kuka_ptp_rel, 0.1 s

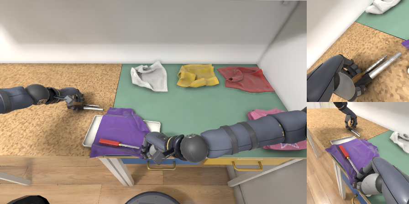R joints 70 32 -112 129 -162 46 -82, 309 55 846, -27 38 -88, 83 56 0, 0, tips 14 40 125, 21 50 125, 4 48 126, -13 47 122, -28 49 109. L joints 84 73 -116 97 56 -25 41, 530 411 818, 1 0 -100, -99 11 -1, 30, tips 15 -25 124, 21 -71 125, 4 -69 126, -12 -68 121, -28 -66 109. Torso joints 696. Base. Head 5 52. Camera 125 7 1401, 61 5 -79, 9 -100 0

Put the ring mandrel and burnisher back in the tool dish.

R: GRIP(0.1)
L: PTP_REL {A1 0.64, A2 0.44, A3 0.15, A4 0.55, A5 0.77, A6 -0.67, A7 -0.79}
L: GRIP(15.7)
